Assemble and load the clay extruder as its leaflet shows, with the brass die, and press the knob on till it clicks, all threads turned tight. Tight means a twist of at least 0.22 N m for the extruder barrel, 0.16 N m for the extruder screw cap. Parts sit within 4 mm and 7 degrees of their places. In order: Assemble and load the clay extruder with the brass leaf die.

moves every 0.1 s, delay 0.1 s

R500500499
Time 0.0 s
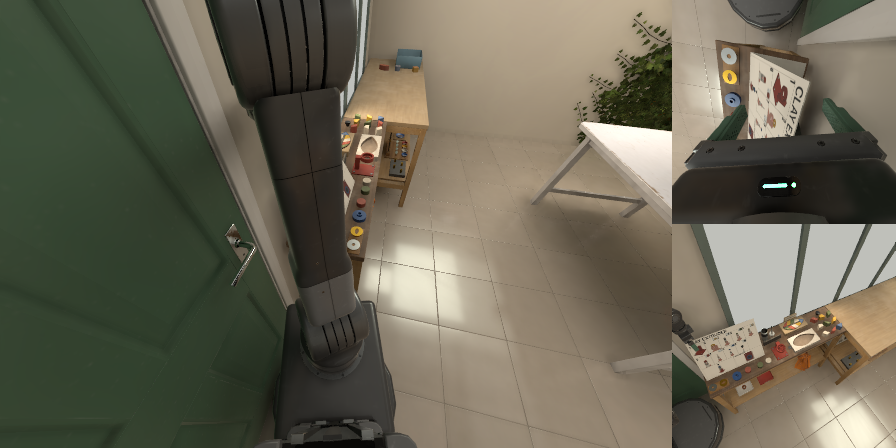C549 R470608391500600500400500495110e487508310

B500498502
B499494508
B498488516
R502499499 B497482524
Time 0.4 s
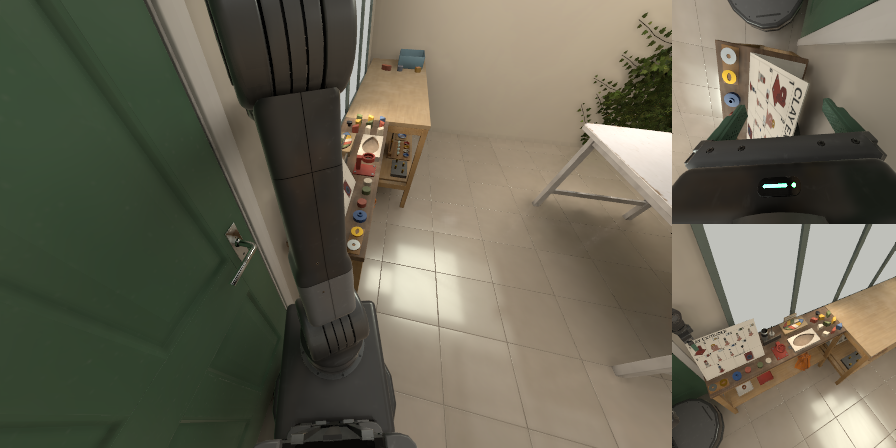C549 R470608391500600500400500495110e487508310

B496475532
B495470540
B495464547
B495460553
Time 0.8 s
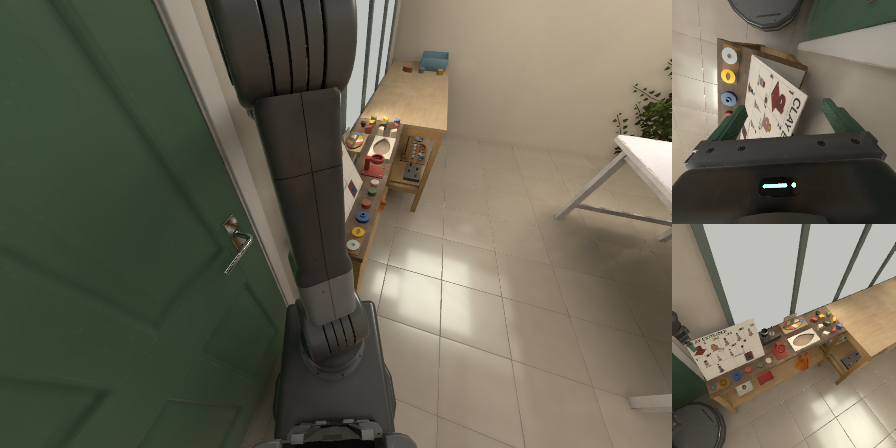C549 R471608391500600500400500495110e487508310

B494455559
B494451564
B494447569
B493444574
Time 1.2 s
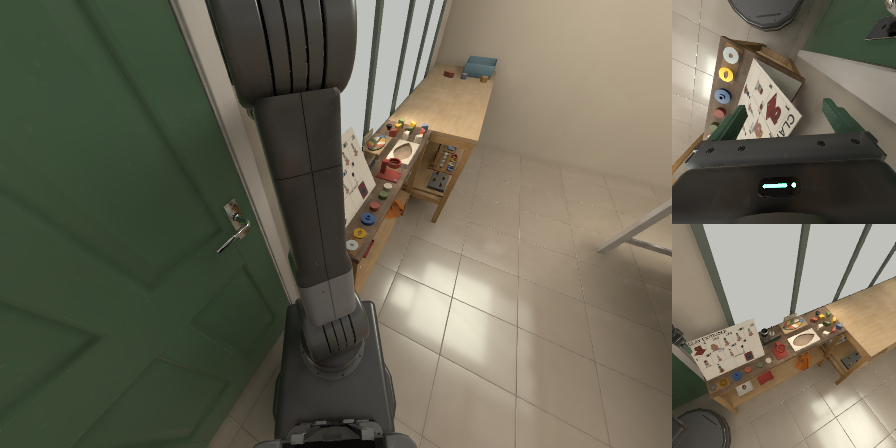C549 R470608391500600500400500495110e485508311

B493441577
B493440579
B494438581
B494437582
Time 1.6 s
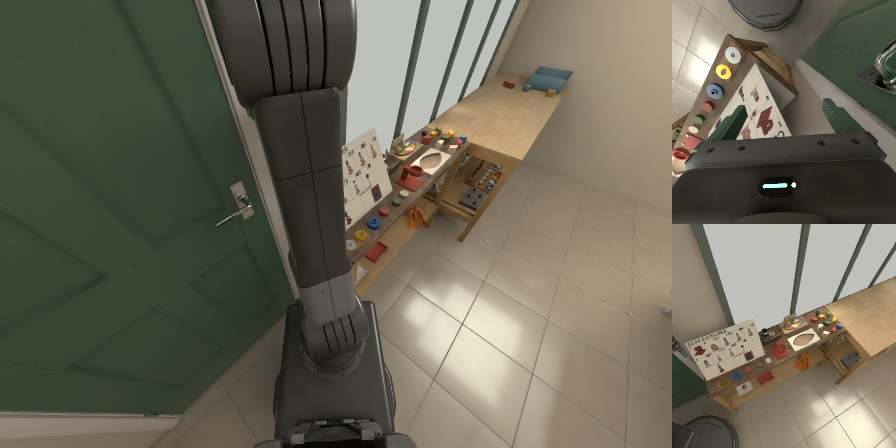C549 R470608391500600500400500495110e485508311

B493437583
B493438582
B493439580
B493441578
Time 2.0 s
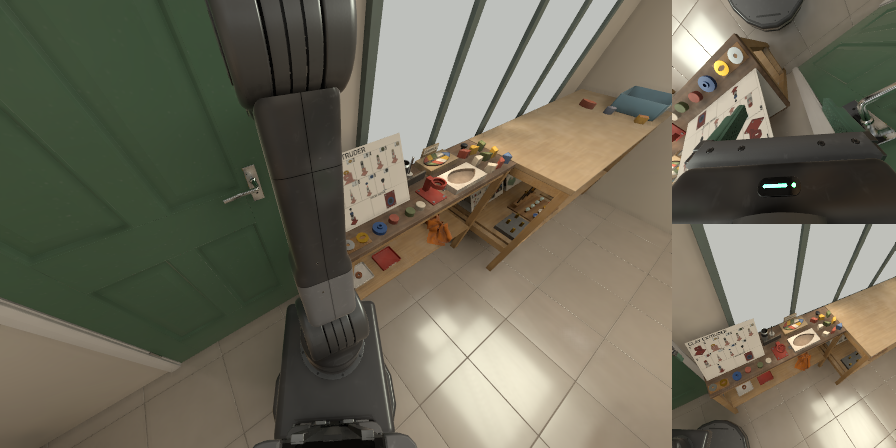C549 R470608391500600500400500495110e485508311

B494443575
B494446571
B494450566
B494454561
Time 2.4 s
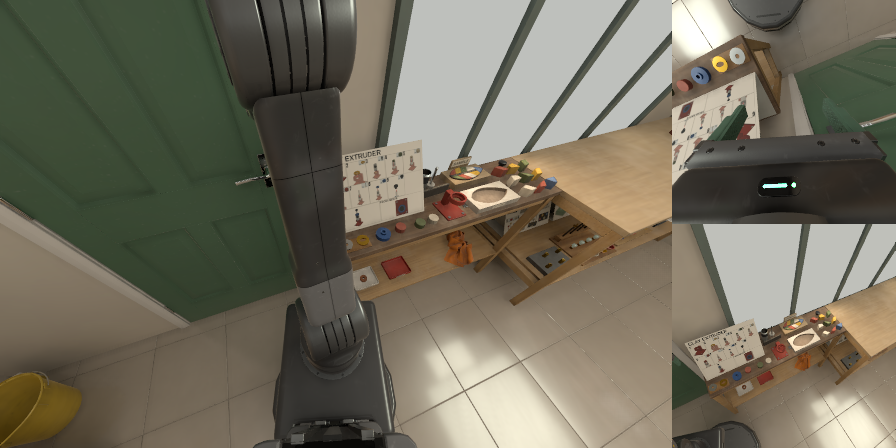C549 R470608391500600500400500495110e487508310

B494458556
B495462549
B496468542
B496474535
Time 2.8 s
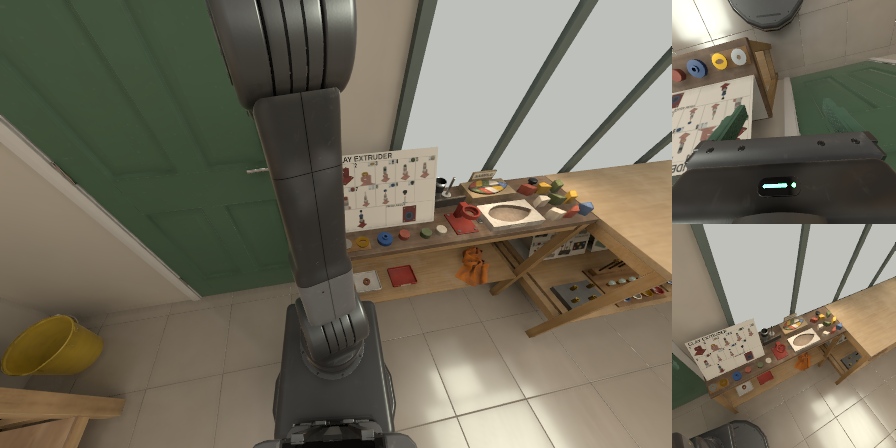C549 R470608391500600500400500495110e485508310

B496479528
B497485520
B499491511
hold
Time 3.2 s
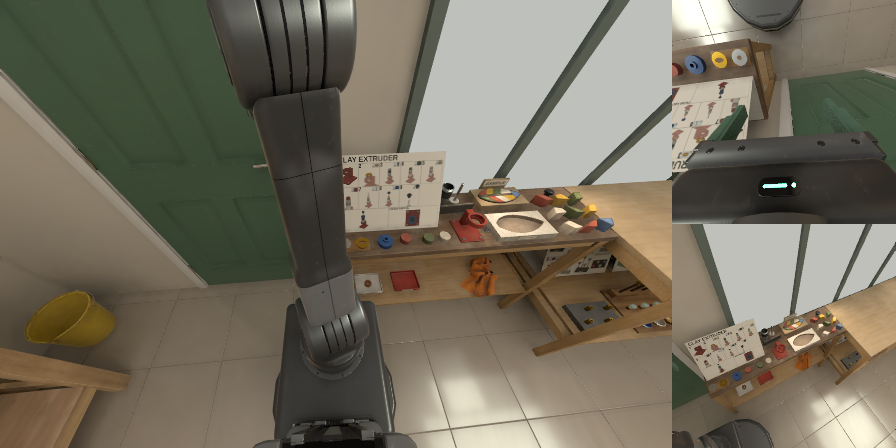C549 R470608391500600500400500495110e486508310

B500496501
B500489500
B500481500
B499474500
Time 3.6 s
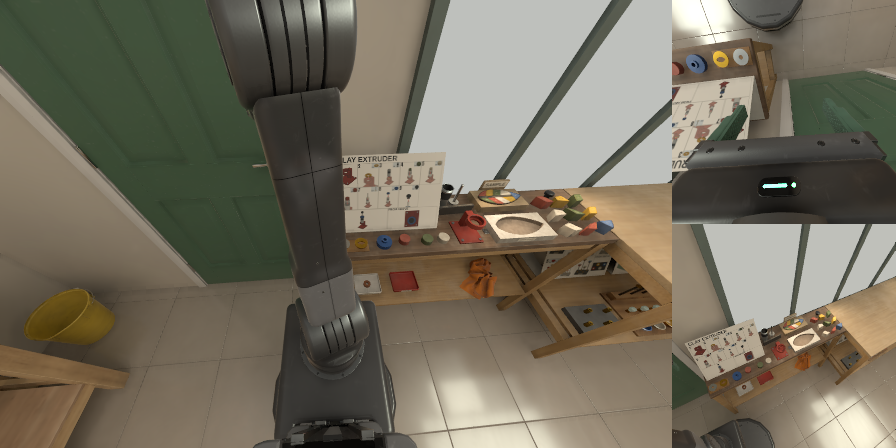C549 R471608391500600500400500495110e488508310

B499468501
B500462501
B500456501
B499450502
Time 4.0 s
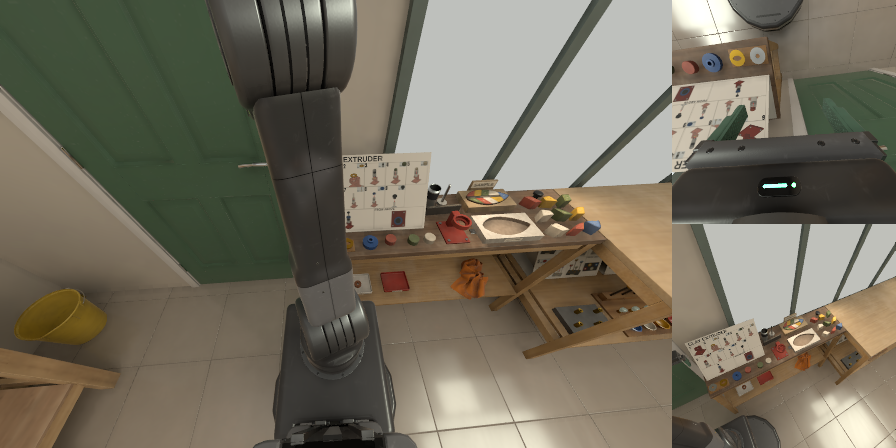C549 R471608391500600500400500495110e488508310

B499446502
B500441502
B500437502
B499434502
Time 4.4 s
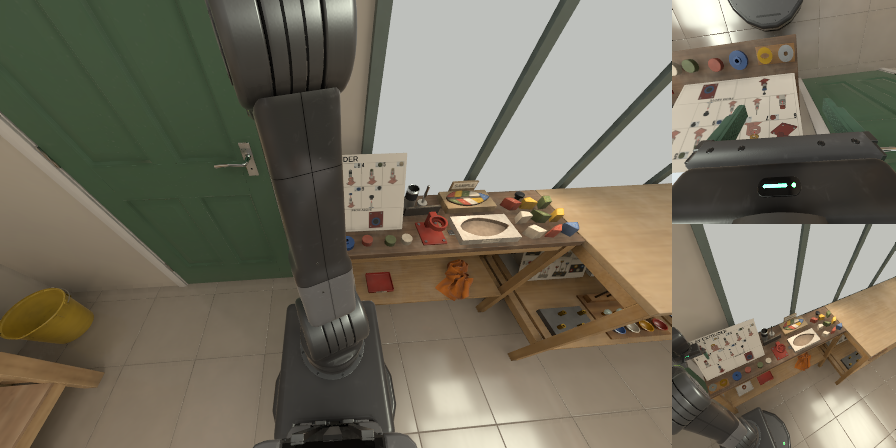C549 R471608391500600500400500495110e484508310

B499432501
B499430502
B499429502
B499428502
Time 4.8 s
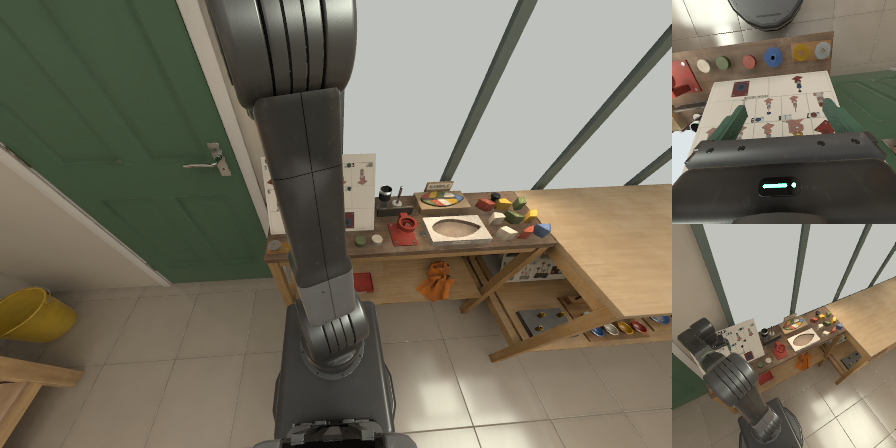C549 R470608391500600500400500495110e487508310

B500429502
B500430502
B499431502
B499433502
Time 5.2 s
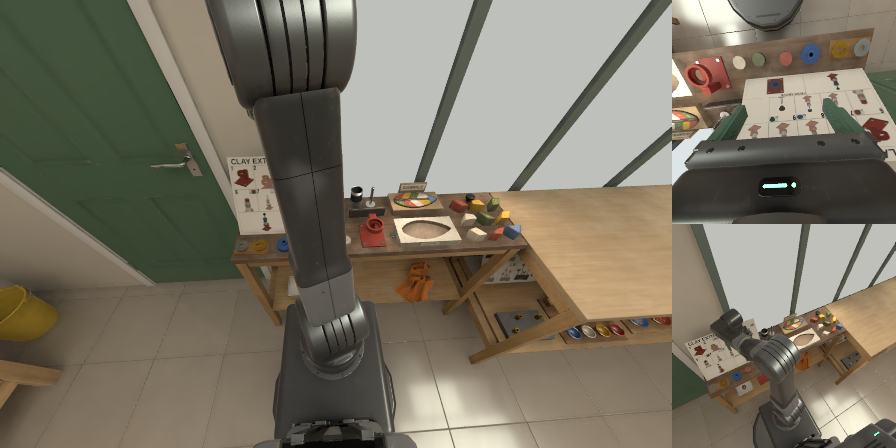C549 R470608391500600500400500495110e483508310

B499437502
B499441501
B500445501
B500450501
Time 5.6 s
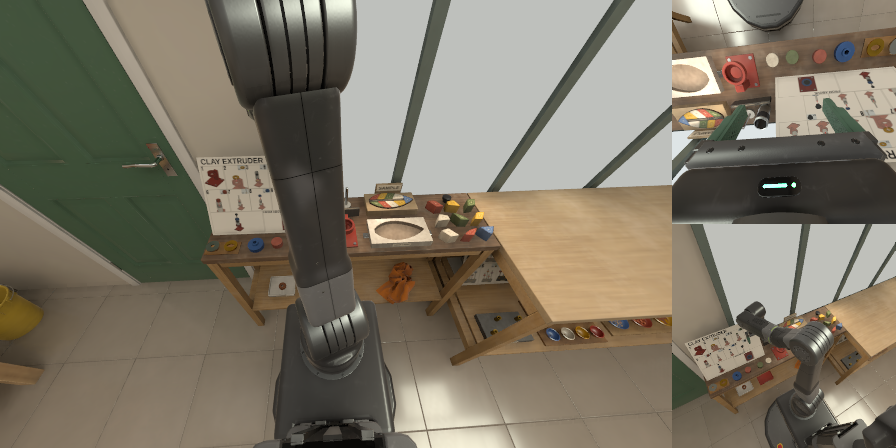C549 R470608391500600500400500495110e487508310

B500455502
B499461501
B499467501
B500473501
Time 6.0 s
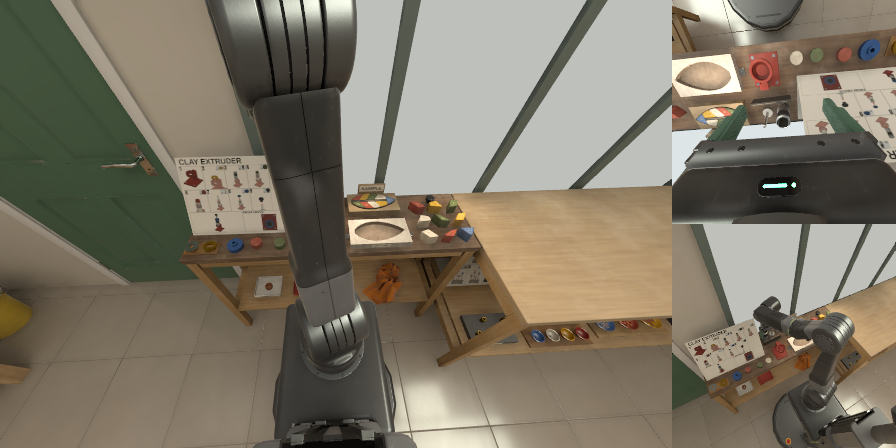C549 R470608391500600500400500495110e485508310

B500480501
B500487500
hold
hold
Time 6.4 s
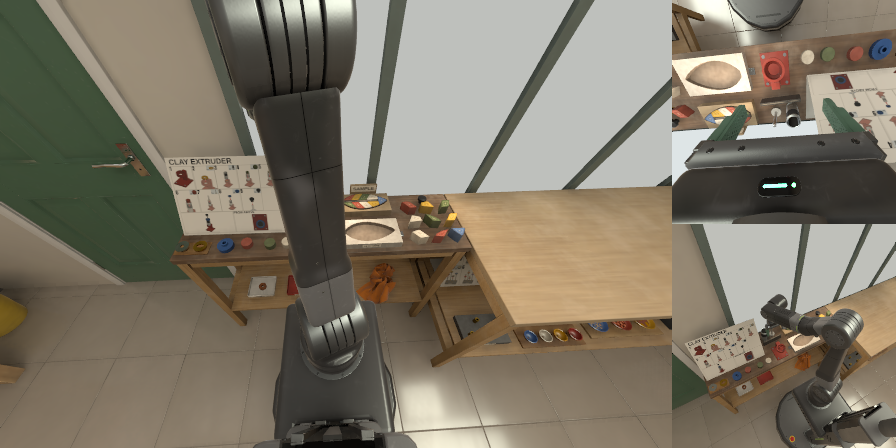C549 R470608391500600500400500495110e486508310

hold
hold
hold
R494503498500500500460
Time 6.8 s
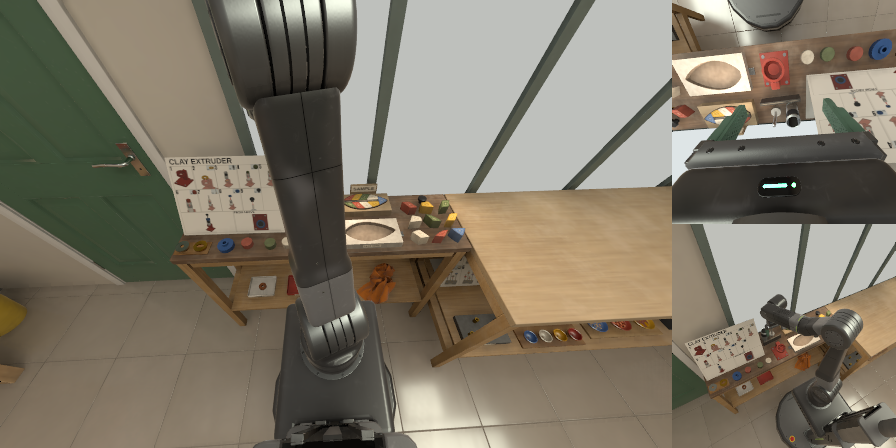C549 R470608391500600500400500495110e487508310

R485508497500499500460
R473515496500496500460
R462521494500493500500
R454525493500490500472
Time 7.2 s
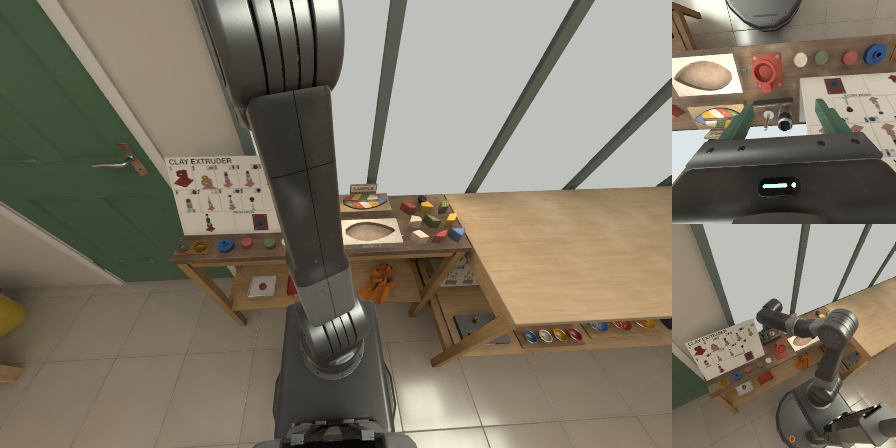C549 R462613390500600500400500491078e484508312

R452527492500488501500
R452528492500487501500
R452528491500486501500
R451527491500485501500
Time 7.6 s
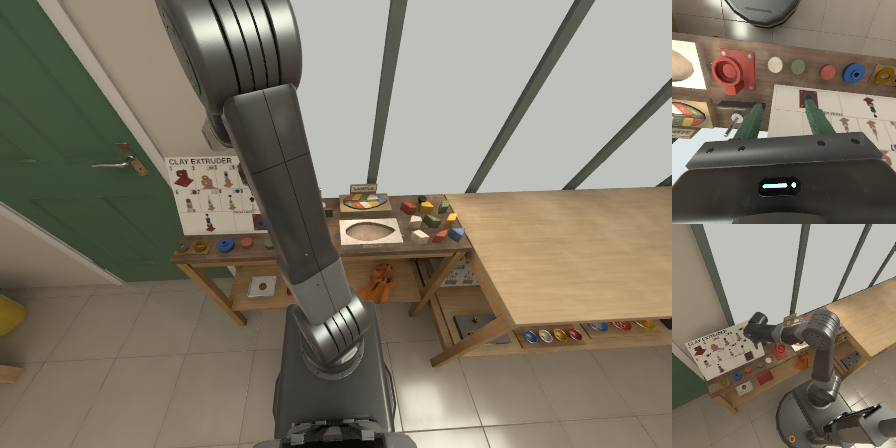C549 R441625386501600499404501473061e474511318

R451527492501484501500
R451527492501484501500
R452527492500484501500
R452527492500485501500
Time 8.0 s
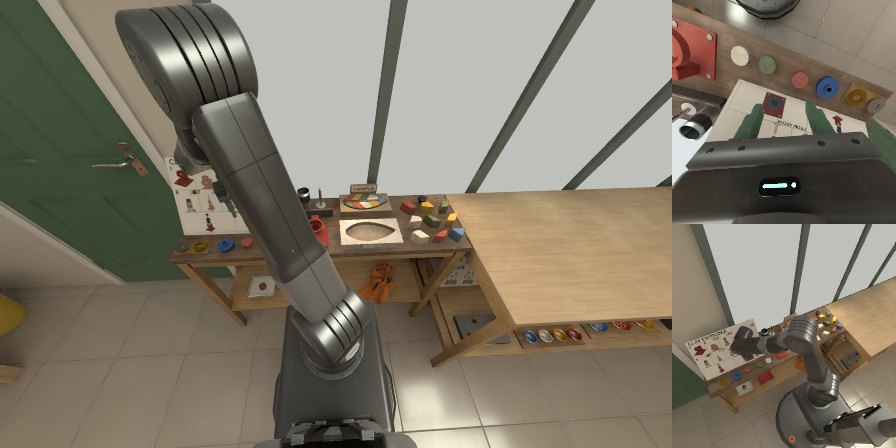C549 R416639382501600500414500448061e456519325

R451528492500485501500
R452527492500485500500
R452527492500486500500
R452527492500488501500
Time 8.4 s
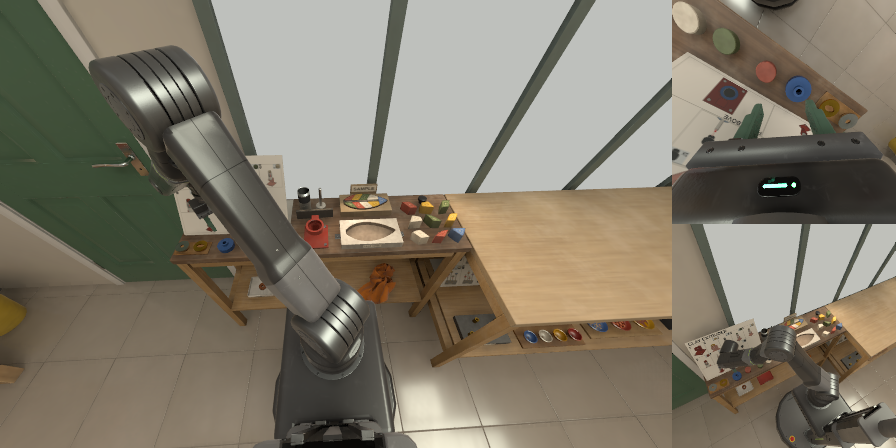C549 R398650379501600500426501433061e444527327

R452527492500490501500
R455526492500493501500
R459523492
R470517494500499501500
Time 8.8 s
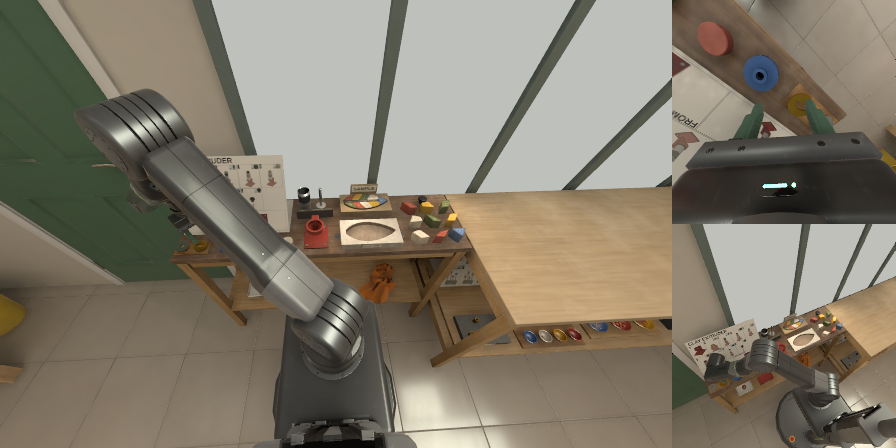C549 R375663375501600500435500424061e425542329

R481510496
R492504499
hold
hold
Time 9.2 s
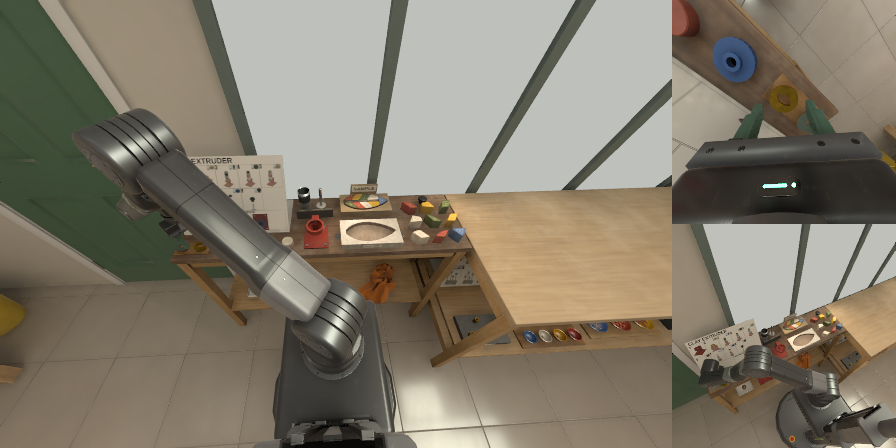C549 R370666375500600500436500423061e422546329

hold
R501499499
hold
R501498499
R502498498
hold
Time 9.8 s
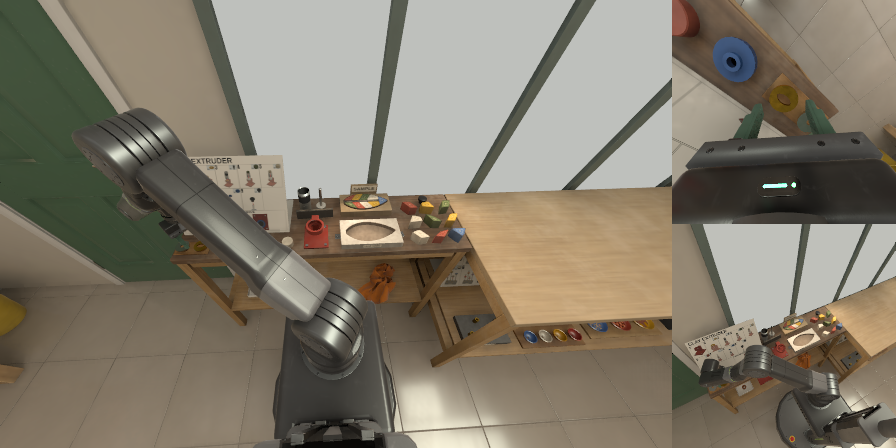C549 R370666374500600500436500423061e422545328

hold
hold
R501504500
R500510500
R500514500
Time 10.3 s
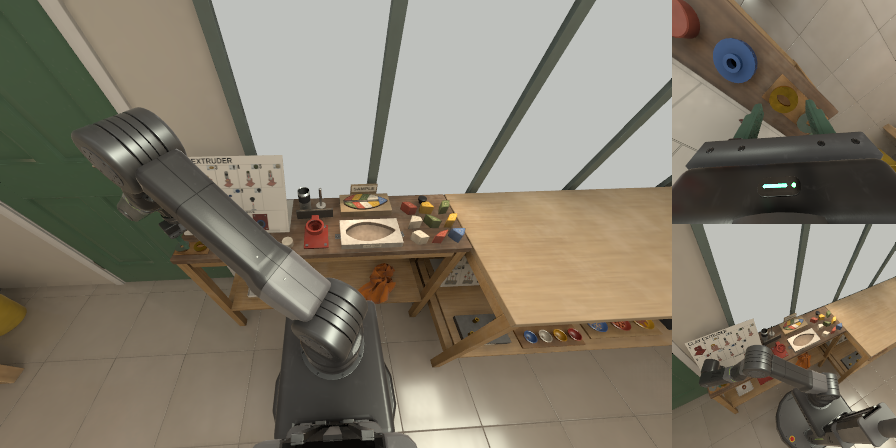C549 R370666374500600500436500423061e422546329

R500514500
R501511500
R501509500
R501505499
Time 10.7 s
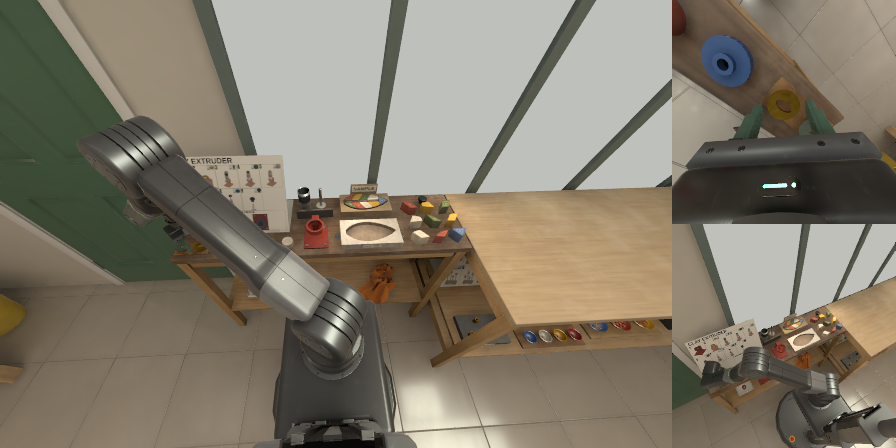C549 R370673375500600500436500423061e420549330

hold
hold
R501499500501500500474
hold
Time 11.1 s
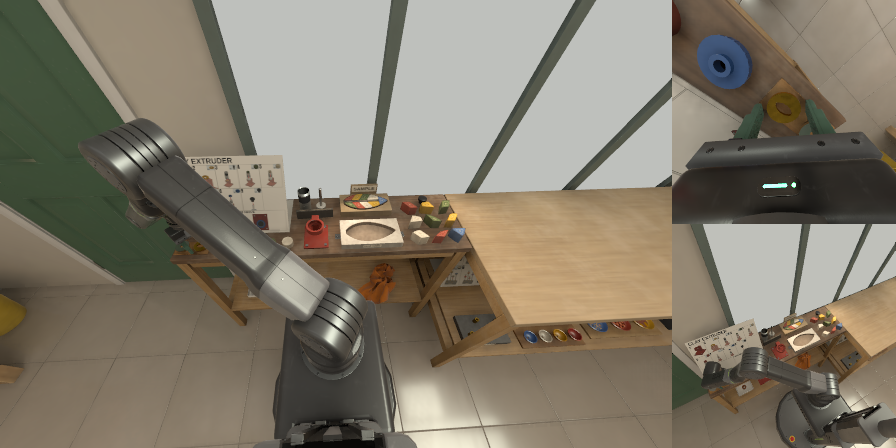C549 R370674375500600500436500423061e419550330

hold
hold
hold
hold
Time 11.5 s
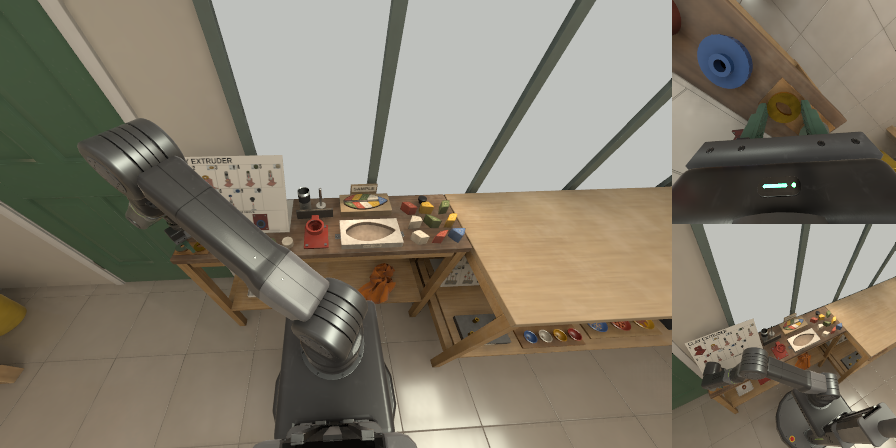C549 R370674375500600500436501423048e419550330

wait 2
R502492499
R506483499
R518473501
R531468502
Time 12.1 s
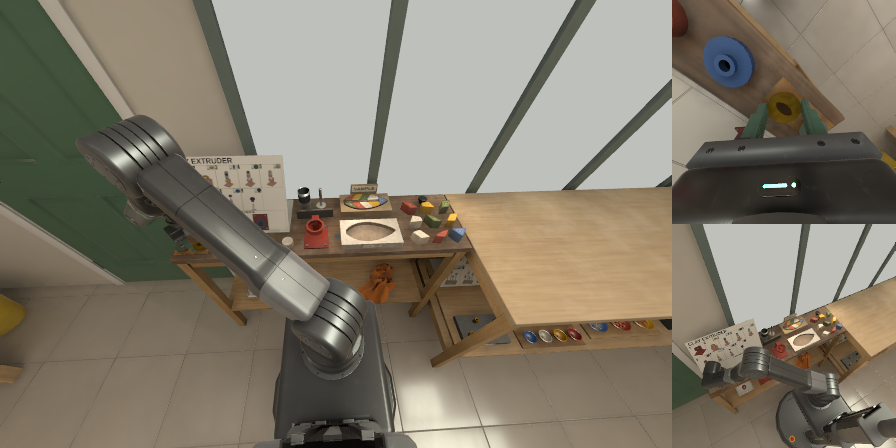C549 R371671375500600501436501423048e421548329

R543470503
R551477503
R554483504499499500500
R556487504
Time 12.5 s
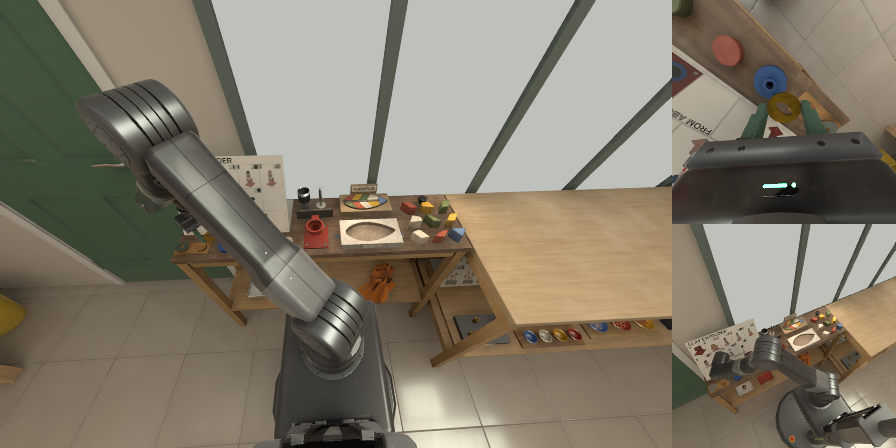C549 R388659376500600501436500423048e433535328

R557490505
R557491505
R557493505500499499500
R557494505
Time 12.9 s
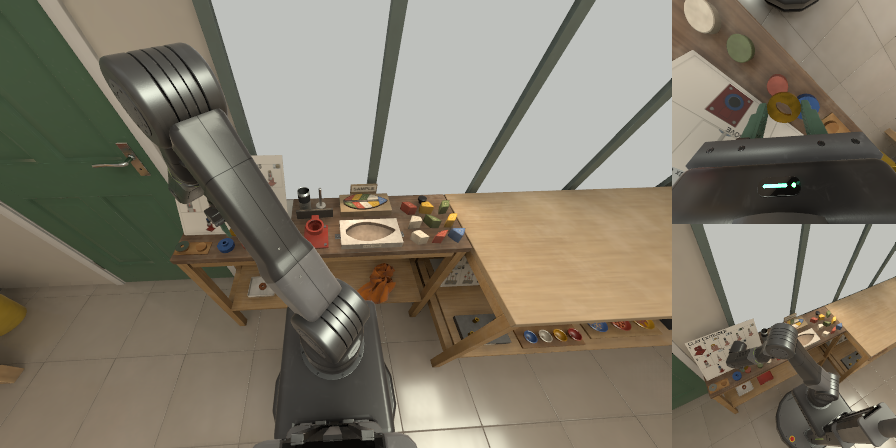C549 R412654378499600500437499423048e447526329

R557495505
R557496506
R557497506
R557497506
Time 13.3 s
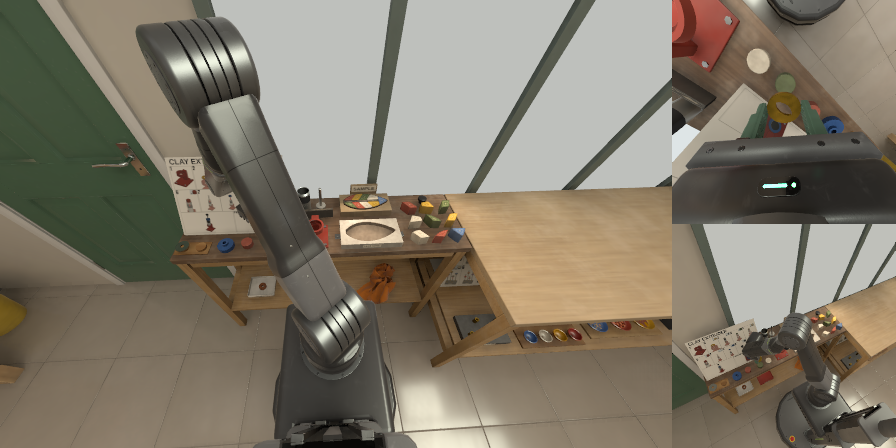C549 R437653381500600499437499422048e460520330

R557498506
R557498506
R555500505
R550501505
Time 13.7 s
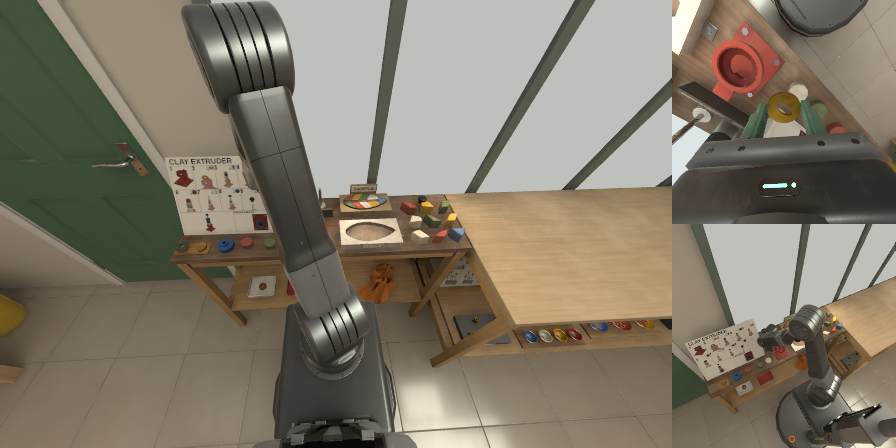C549 R461652384500600499437499422048e472517332

R536501504
R522501503
R510501501
hold
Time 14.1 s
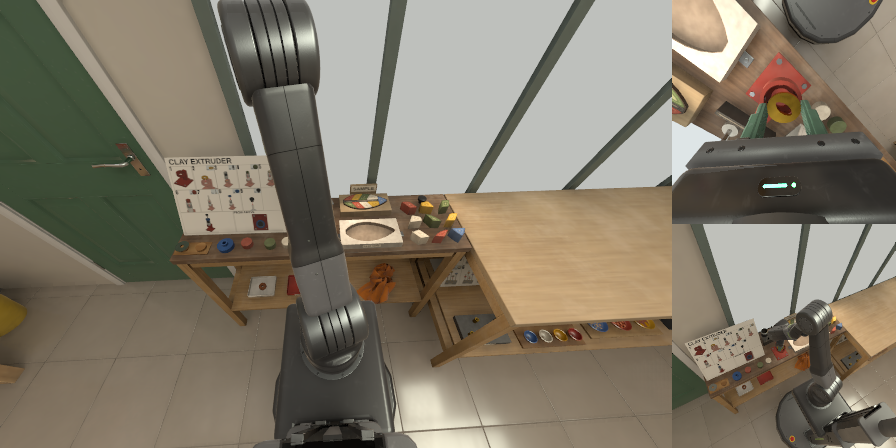C549 R477652386500600500437499422048e479517335

hold
hold
hold
R500500500
hold
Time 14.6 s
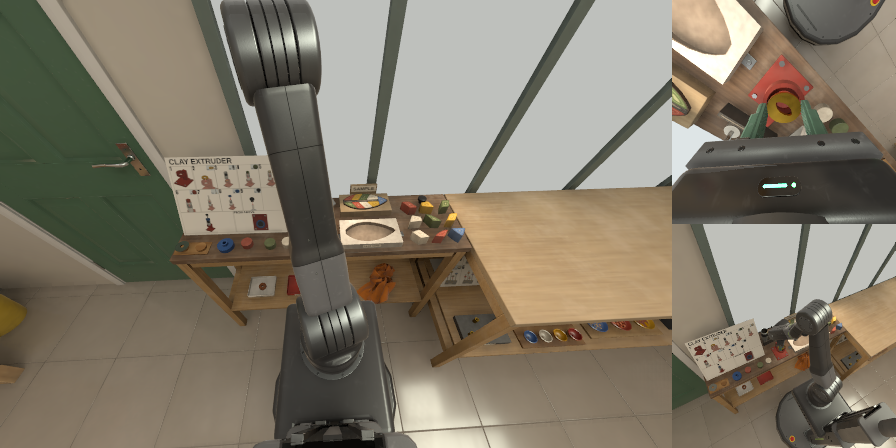C549 R478653386500600500437500422048e479517335

hold
hold
R500502499
R500506499501499500500
R500506500
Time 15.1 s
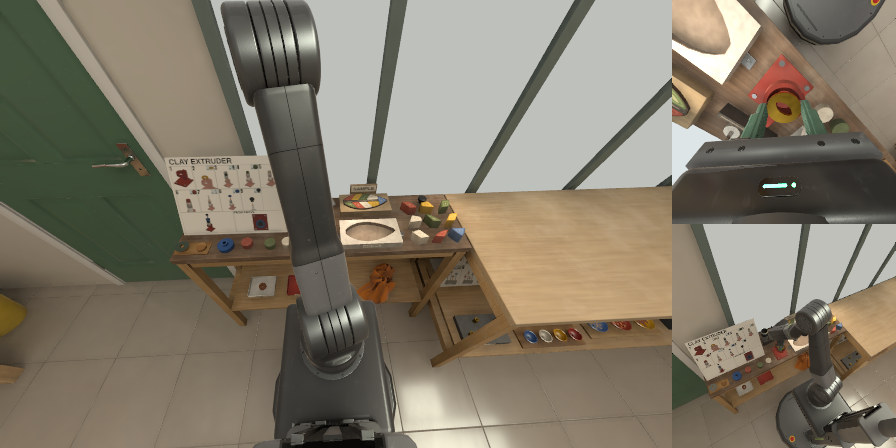C549 R478654386500600500437500422048e479517336

R501504499
hold
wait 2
R500500500500500500511
hold
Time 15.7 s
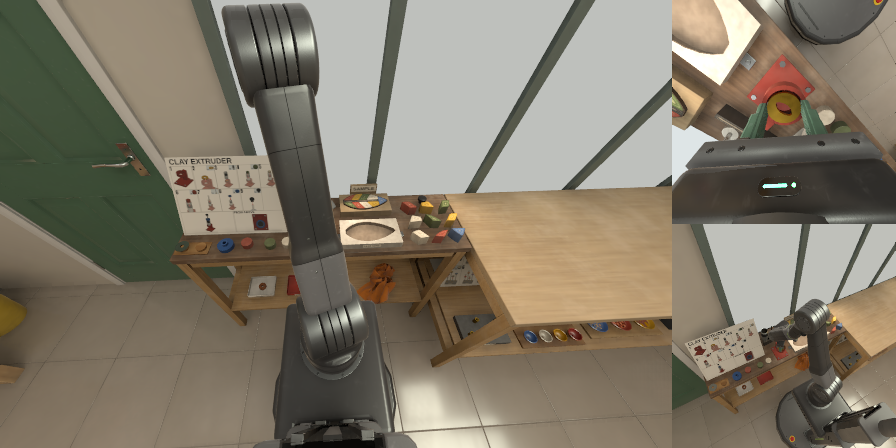C549 R478656386500600500438500422048e478518337

R500499499
hold
hold
hold
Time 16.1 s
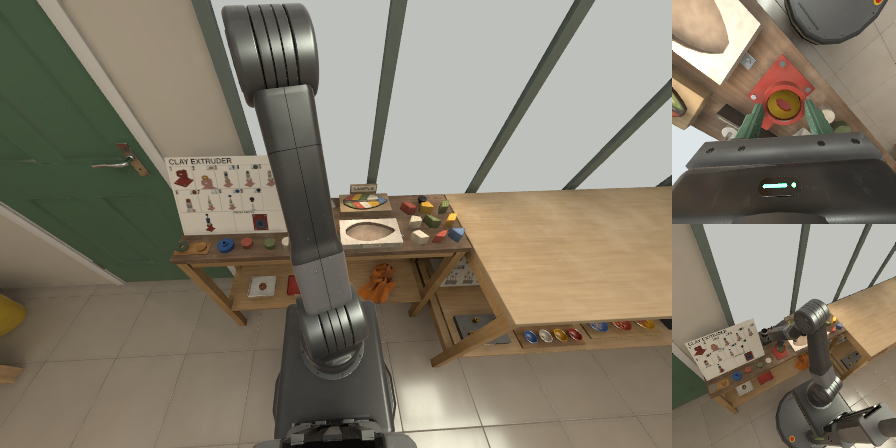C549 R478655386500600500438500422059e478518337

hold
hold
R500494501
R499488505500498500506
R494485517500492500500
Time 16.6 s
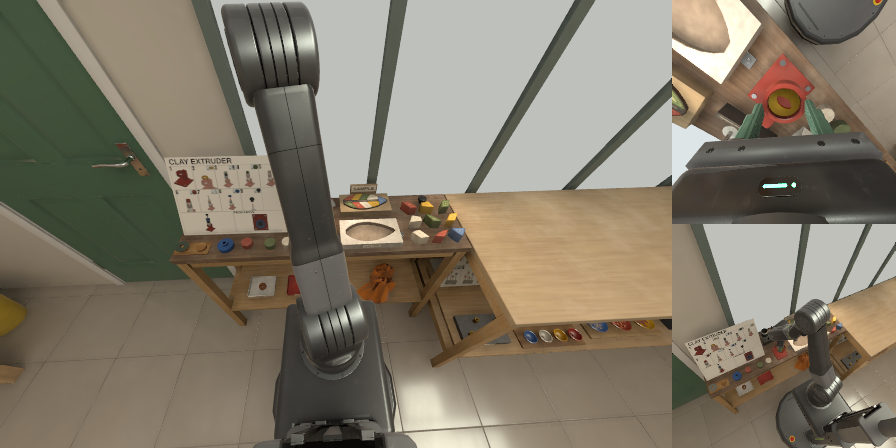C549 R478653387500600500439500421059e479517336

R489484530500486500500
R486486540500479500500
R484489546500474500500
R484492548500473500500
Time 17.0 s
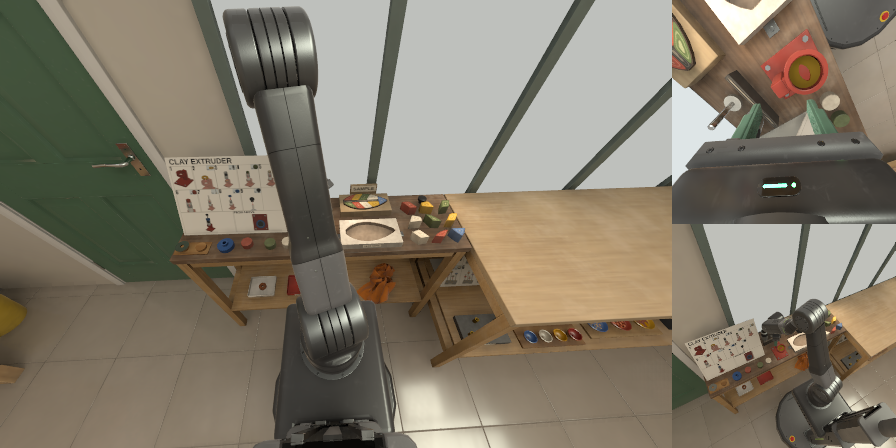C549 R473648401500600500460500408065e478519339

R484493548500473500500
R485494544500477501500
R487496538501482501500
R492498527501490500500
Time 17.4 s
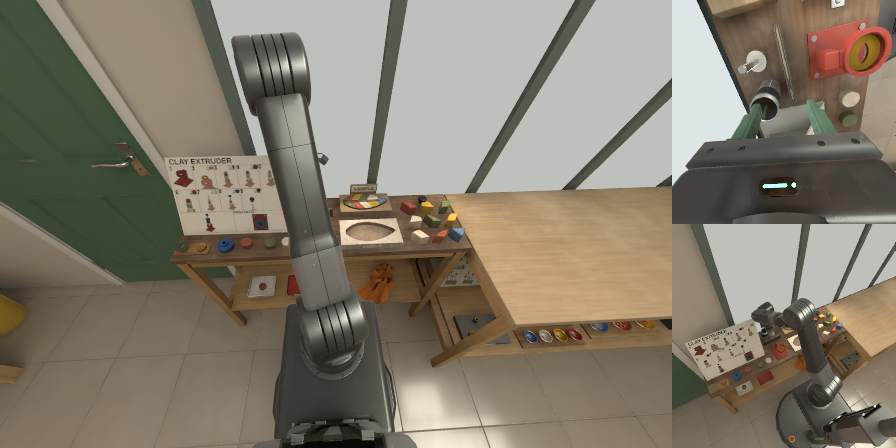C549 R465645423500600500499500400065e474528351

R495499517
R498499508501499500500
hold
hold
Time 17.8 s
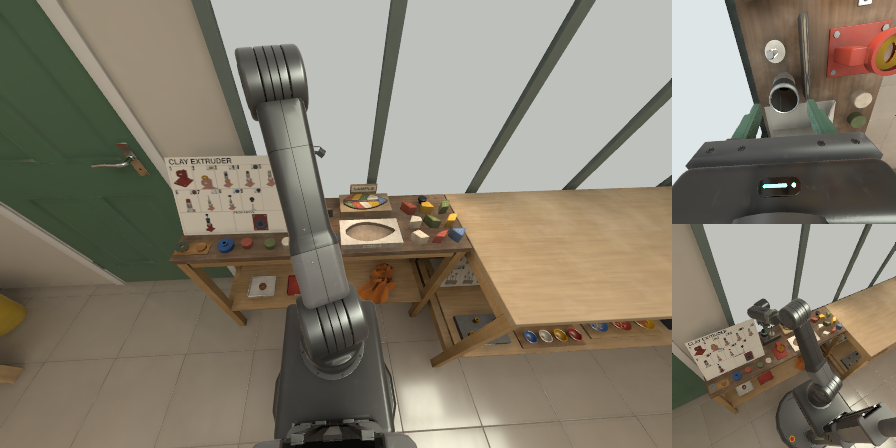C549 R464645428500600500503500400065e473530354

hold
hold
R500507499
R500515499
R500520499
